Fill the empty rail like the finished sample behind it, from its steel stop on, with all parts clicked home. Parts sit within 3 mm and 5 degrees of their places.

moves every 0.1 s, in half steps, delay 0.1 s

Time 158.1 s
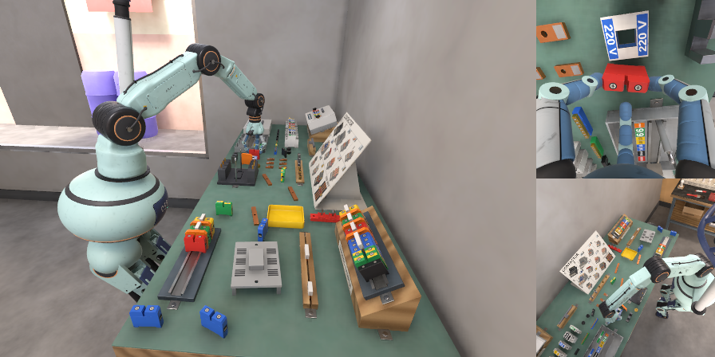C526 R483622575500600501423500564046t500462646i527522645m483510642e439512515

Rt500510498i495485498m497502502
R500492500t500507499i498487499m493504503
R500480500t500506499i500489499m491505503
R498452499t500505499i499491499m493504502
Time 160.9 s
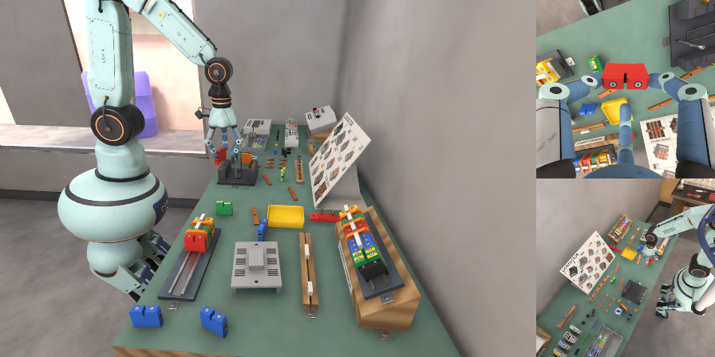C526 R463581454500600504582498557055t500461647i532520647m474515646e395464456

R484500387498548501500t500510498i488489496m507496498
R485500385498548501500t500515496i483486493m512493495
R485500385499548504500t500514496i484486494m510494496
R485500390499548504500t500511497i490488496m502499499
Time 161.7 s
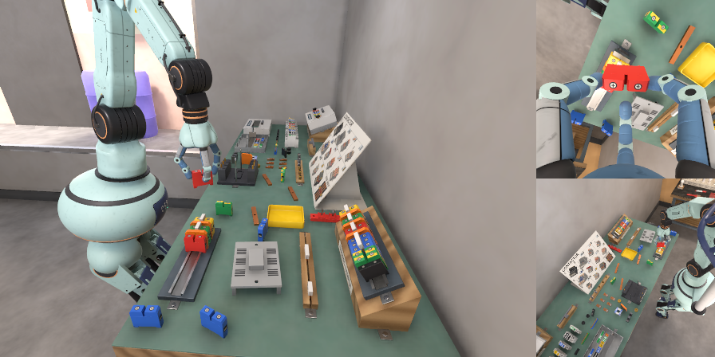C526 R456582406501600504599500488051t500462647i531520647m478512644e405466448

R486550388499546504500t500504499i497494499m496503501
R487566401498540501500t500505499i495493498m498501500
R490576418498534501500t500508498i491490497m503498499
R495578451498522501500t500512497i486487495m509495497
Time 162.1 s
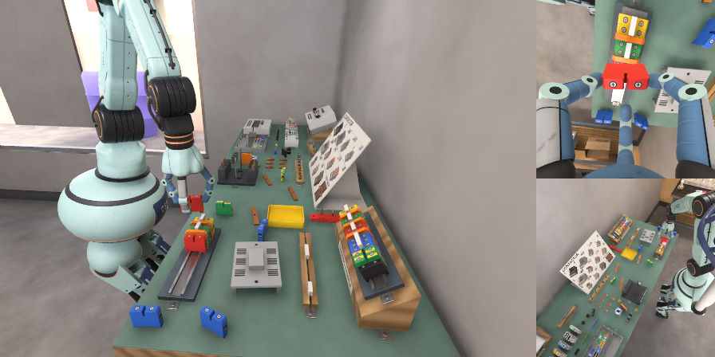C526 R452593384500600504590502457055t500461647i532520647m474515646e416472432

R500578479t500516496i483485493m512493495
R500574492498502499500t500515496
R501564496t500512498i490486496m501499500
R500544500t500509498i495487497m495503502
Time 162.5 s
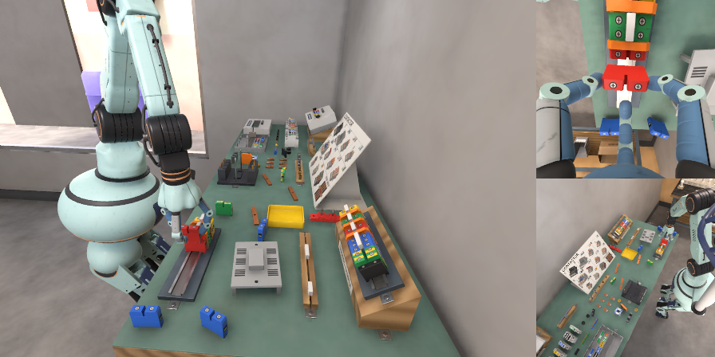C526 R452609379500600504587502450044t500462647i528521646m485509641e423479422

R500522500t500507499i498488499m492505504
R500508500t500506499i498491499m492505503
Rt500505499i498492499m494504502
Rt500504499i497494499m495503501
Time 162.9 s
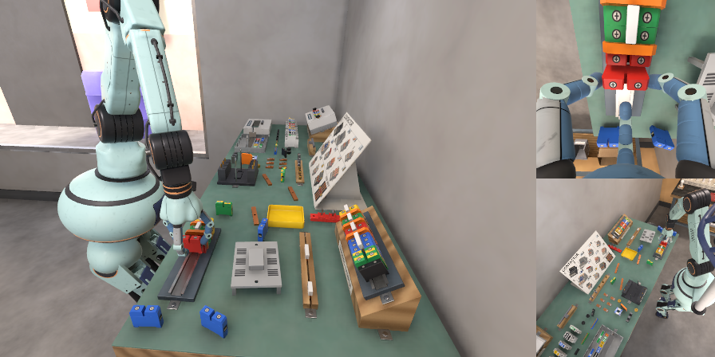C526 R452614379500600503587502450052t500462647i531520647m477513645e424480420

hold
R502500501t500505499i496494499
R503504503498504499500t500508498i491491497m503498499
R502510507496508499500t500512497i486488495m509495497
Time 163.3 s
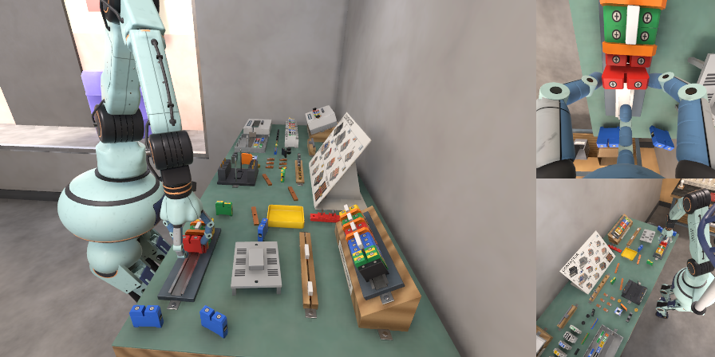C526 R452614379500600503587501450056t500461647i532520647m474515645e424480421

R502512509t500516496i482485493m513492495
R502512509498502501500t500514496i485486494m509495497
R500512506496502501500t500511497i491486496m501499500
R501510504494500500500t500508498i495487497m495503502
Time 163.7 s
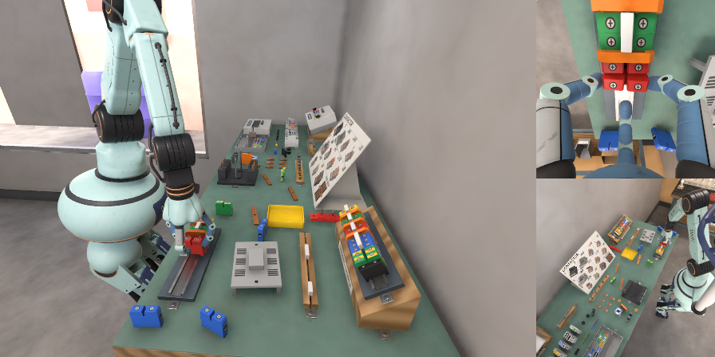C526 R452617381500600501585500447045t500463647i528522646m485509642e426481421

R501506502t500506499i498488498m492505503
Rt500506499i497491499m492504503
Rt500505499i498493499m494504502
Ri497493499m497502501
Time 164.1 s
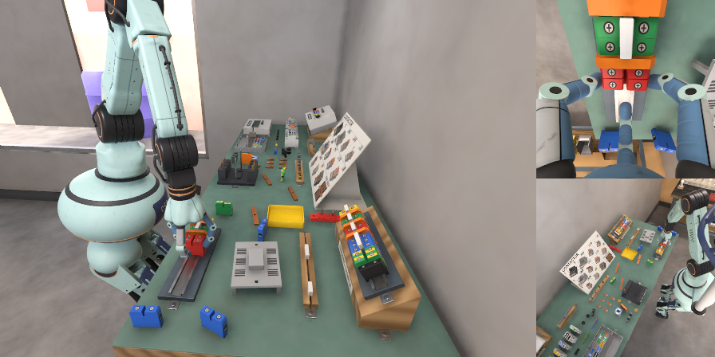C526 R452617381500600498585499447052t500461647i531520647m477513645e426481421

Ri496494499m499500500
Rt500502500i498498500m501499500
Rt500499500i501500500
Rt500497500i503501500m499501500
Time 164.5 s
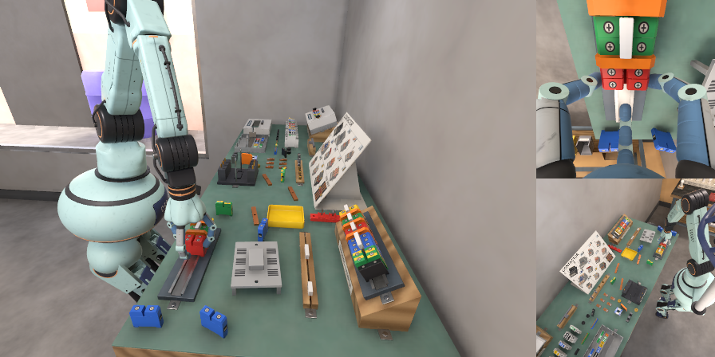C526 R452617381500600498585499447054t500461647i531521647m476514645e426481421

Rt500495500i505502500m496502500
Rt500491500i509503500m487508501
Rt500494500i507502500m487508501
Rt500498500i504501500
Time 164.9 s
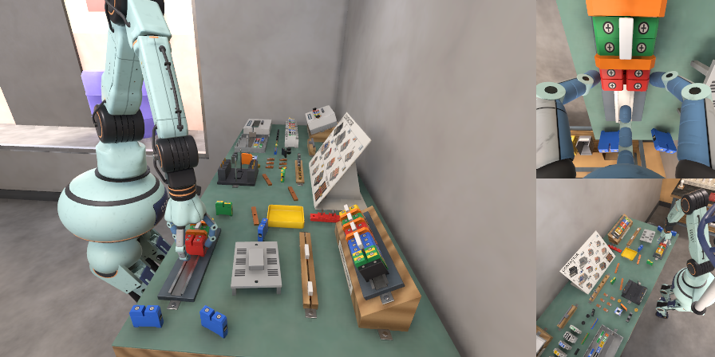C526 R453618381500600498585499447068t500454647i537523647m469518646e426481421

Rt500502500m494503501
hold
Rm498501500
R500498500
R500494500
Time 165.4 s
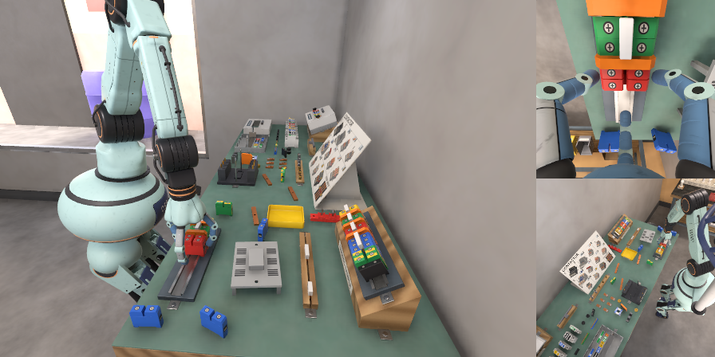C526 R453618381500600498585499447075t500454647i539523647m461522647e426481421

R499480498498502499500
R501468496499502498500
R509466496497502495500
R522474496498502493500
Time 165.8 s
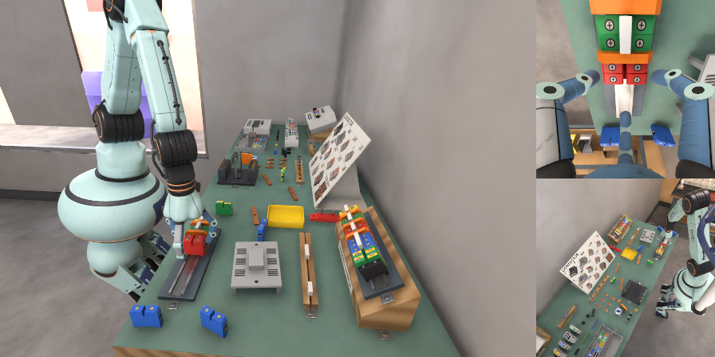C526 R453613381502600497584497446076t500455647i539523647m460523647e423478424

R538486496498502493500
R547498497497502495500
R534510497
R515516500
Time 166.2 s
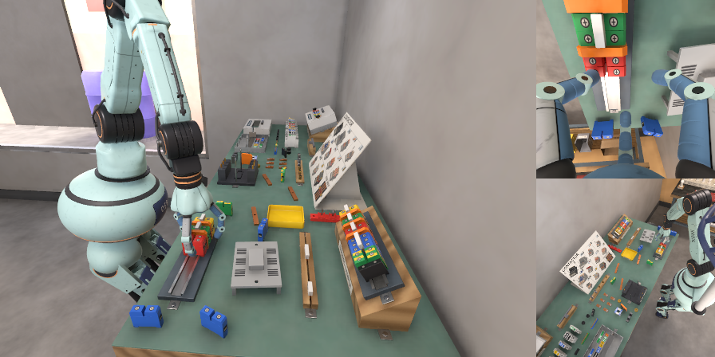C526 R461611380505600495583493445076t500455647i539523647m460523647e425479425

R502522499
R498528499
R500534500
R502540499
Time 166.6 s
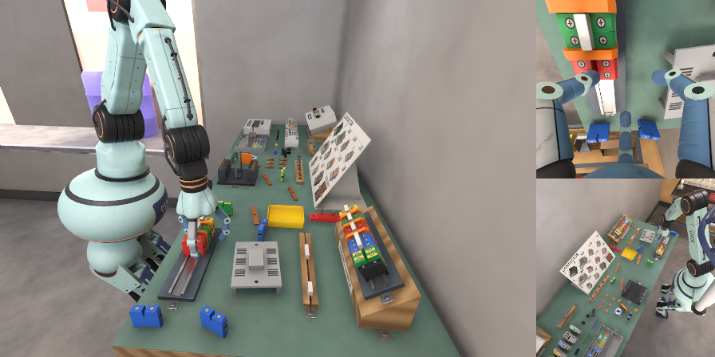C526 R461613380504600496583495445074t500456645i539523647m460523647e427480423

R503540497t500497503
hold
Rt500495504
Rt500494505
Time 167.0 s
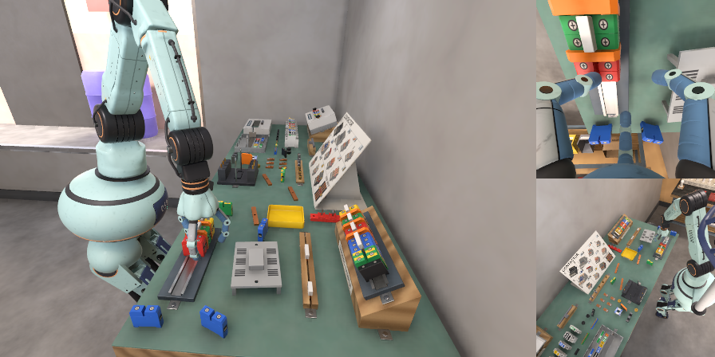C526 R461613380501600497583498444073t500458644i539523647m460523647e428481423

R505532497t500502504i495497500m505497500
R505512497t500509503i490494500m510494500
R505492497t500510502i490494500m510494500
R512484495t500511501i489493500m510494500
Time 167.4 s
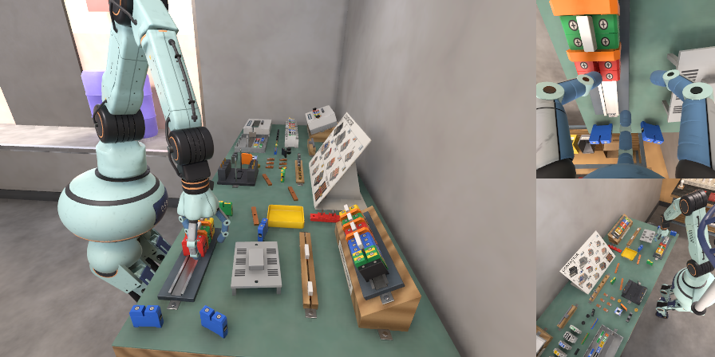C526 R461613380501600498583497444064t500459647i534520647m466520647e427480424

R521482493t500513500i489493500m511494500
R544488485t500513500i489493500m510494500
R567494475500500500500t500512500i490494500m511494500
R586498468t500507497i491495496m508496497
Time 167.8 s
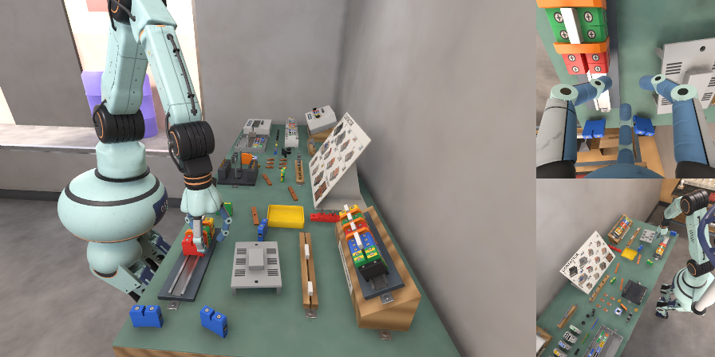C526 R468610377505600496583493445034t500476647i522512647m477513647e429482423

R597500465502500501500t500521490i474485484m526485485
R600500464502500501500t500507497i492495496m508496496
R598500463501500502500t500517492i480489488m520488488
R602500462501500502500t500490505i510507507m490506507
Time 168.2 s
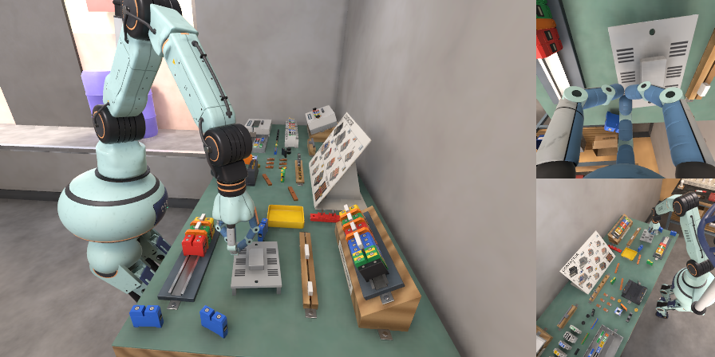C526 R489610370503600497583496445001t500490642i506503640m493504640e440493417

R602500462502500501500
R602500462502500501500i511507506
R600500464502500501500t500496502
R591500465502500501500
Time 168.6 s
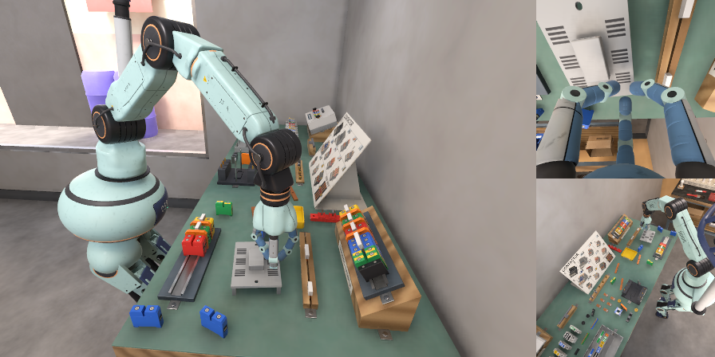C526 R511610362501600499583499445020t500481646i515509646m485509646e451510410

R579500470
R555498480500498500500
R528498489
R510498494
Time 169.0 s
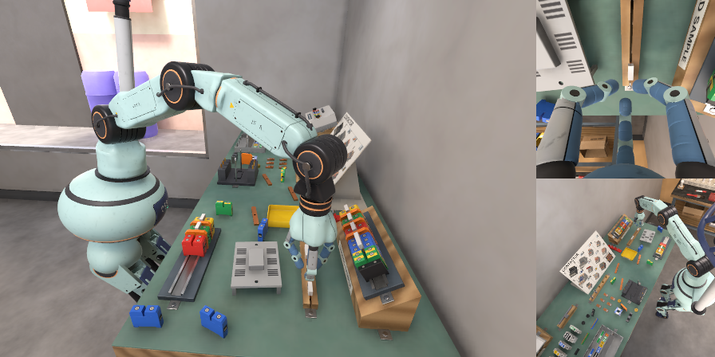C526 R525610356499600500584501445022t500481647i516510646m484509646e457527406

R503500497
hold
hold
R500520500500502500500
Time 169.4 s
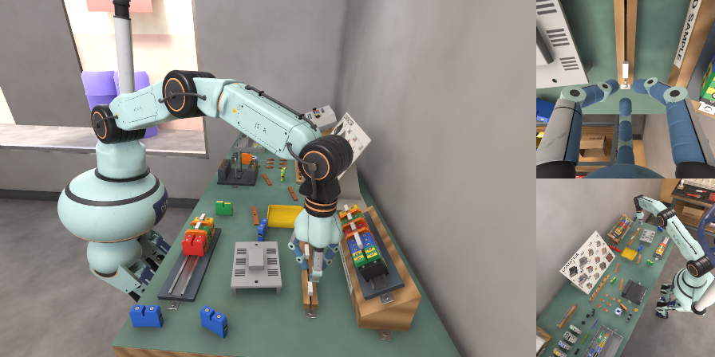C526 R526610356500600500584500445022t500481647i516510646m484509647e457527406

R498542499
R500556500
R500556500
R500546500
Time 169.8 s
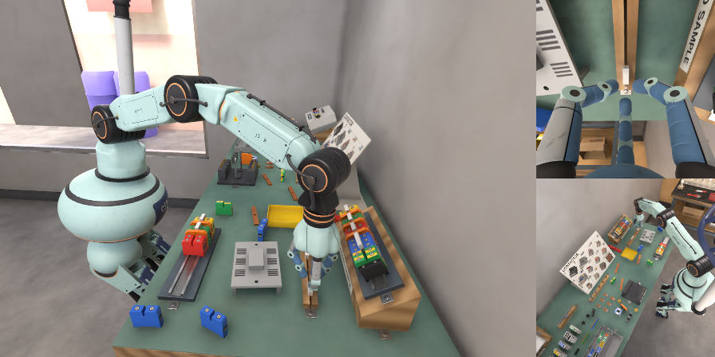C526 R526619356500600500583500444022t500481647i516510646m484509647e458532405

R500530500
R500514500
hold
R500500500
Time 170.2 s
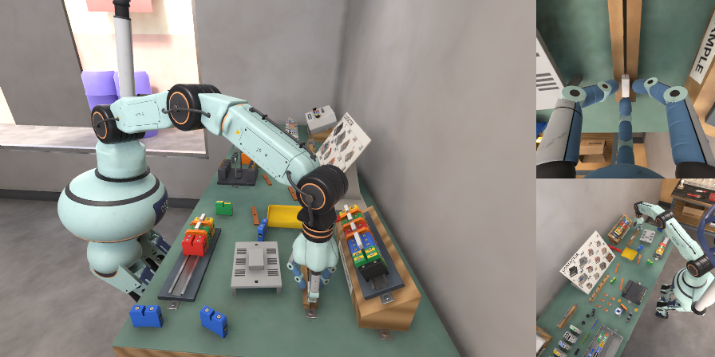C526 R526624356500600500583500444022t500481647i516510646m484509647e459534405

hold
Rt500505500i496498500m504498500
hold
Rt500505500m504498500
Rt500505500i496498500m505498500
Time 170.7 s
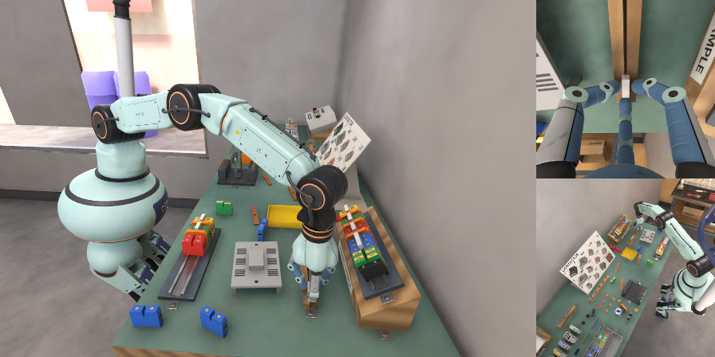C526 R526624356500600500583500444015t500485647i514508646m486508647e459534405

Rt500505500i496498500m504498500
Rt500503500m502499500
Rt500504497i494496496m506496496
Rt500509494i488493492m513492492
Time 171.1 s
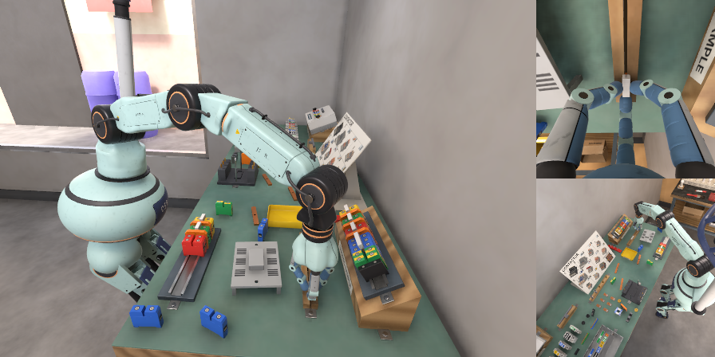C526 R526624356500600500583500444011t500488647i512507647m488507647e459534405

Rt500514491i483489488m518489487
Rm517490489
hold
hold
